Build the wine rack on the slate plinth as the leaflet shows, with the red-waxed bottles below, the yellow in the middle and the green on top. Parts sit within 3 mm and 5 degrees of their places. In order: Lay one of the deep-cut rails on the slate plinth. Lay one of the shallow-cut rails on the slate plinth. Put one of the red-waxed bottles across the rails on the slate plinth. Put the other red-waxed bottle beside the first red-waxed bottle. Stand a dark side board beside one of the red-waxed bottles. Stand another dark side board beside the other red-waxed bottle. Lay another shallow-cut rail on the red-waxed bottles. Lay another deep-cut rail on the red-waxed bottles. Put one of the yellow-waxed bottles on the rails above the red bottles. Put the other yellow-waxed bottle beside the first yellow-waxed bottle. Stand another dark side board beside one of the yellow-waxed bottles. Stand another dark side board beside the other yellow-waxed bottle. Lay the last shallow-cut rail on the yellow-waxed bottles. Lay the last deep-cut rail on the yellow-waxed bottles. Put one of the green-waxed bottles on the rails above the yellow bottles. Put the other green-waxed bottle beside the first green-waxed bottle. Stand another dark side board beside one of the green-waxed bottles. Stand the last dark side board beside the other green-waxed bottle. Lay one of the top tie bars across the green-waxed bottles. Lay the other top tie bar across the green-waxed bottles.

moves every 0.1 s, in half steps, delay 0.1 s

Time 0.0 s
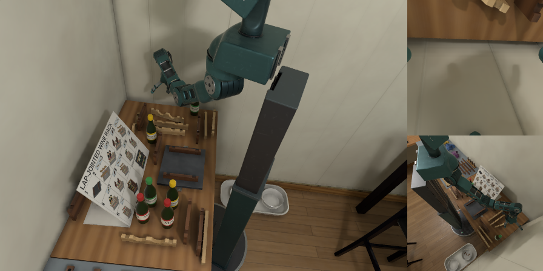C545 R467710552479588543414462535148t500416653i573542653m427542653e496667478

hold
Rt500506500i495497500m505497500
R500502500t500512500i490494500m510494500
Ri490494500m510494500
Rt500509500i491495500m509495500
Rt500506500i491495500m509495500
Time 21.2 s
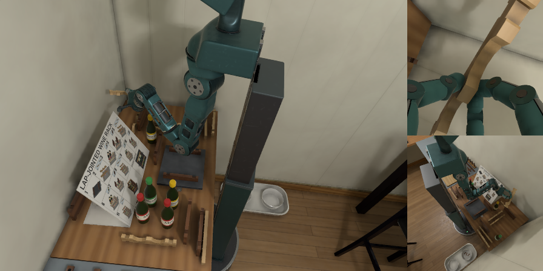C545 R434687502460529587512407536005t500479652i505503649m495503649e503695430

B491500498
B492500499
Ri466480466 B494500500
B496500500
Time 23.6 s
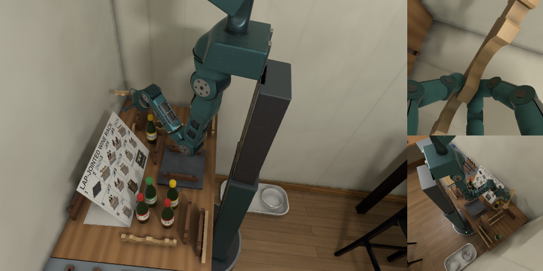C545 R438687501460529587512408536005t500479652i505503649m495503649e507695430

Ri471483467m529483467
R499500497499498502500i470483467m530483467
R497498487493492505500i469482468m531482468
R493496474487486509500
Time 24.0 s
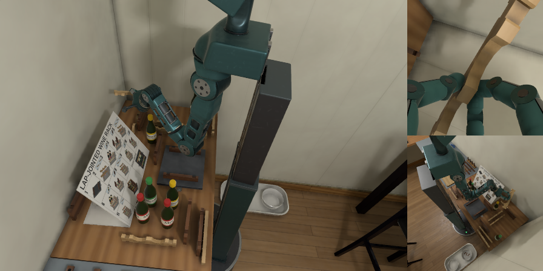C545 R438687501459529586512408537006t500479652i505503649m495503648e507695430

R489494459479476514500i468482468m532482468
R485492445472468520500i468481468m532481468
R485490436466464523500m533481468
R484492429463462524500i467481468
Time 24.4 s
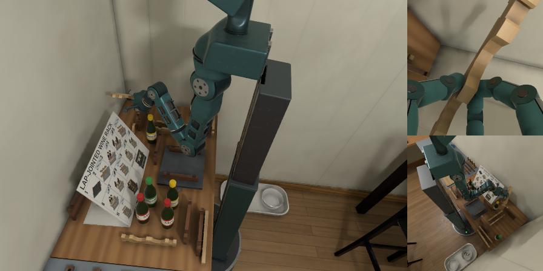C545 R435686491440537571514417554005t500479652i505503649m495503649e509695430

R487494424462462523500
R489494419462464523500i467481467
R494496410458466521500m534481467
R499498399454466520500i466481467
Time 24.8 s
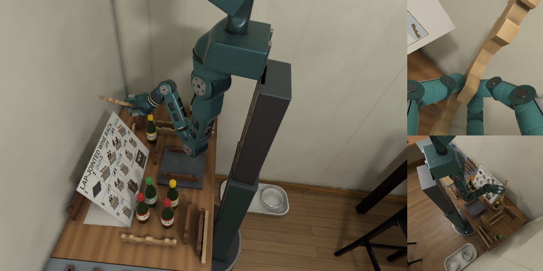C545 R431684474419540542509438578005t500479652i505503649m495503649e513696428

R506498391451468518500
R509498384451470513500
R511494380450470506500i466480466
R513492377451468500500
